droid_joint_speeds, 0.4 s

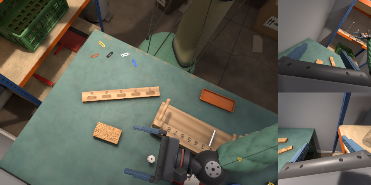R joints 24 -10 -10 111 -143 78 -43, 805 77 310, 55 77 -33, 83 -51 21, 110. L joints 101 123 -116 113 -13 33 -84, 477 724 291, 88 -44 -19, -40 -89 20, 110. Torso joints 768. Camera 497 751 867, -12 -31 -94, -97 23 5

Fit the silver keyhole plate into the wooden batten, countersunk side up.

[-0.02, 0.00, 0.00, -0.01, 0.00, -0.02, -0.01, 0.00, 0.02, 0.00, -0.03, 0.00, 0.00, 0.00, -0.02, 0.00, 0.046]
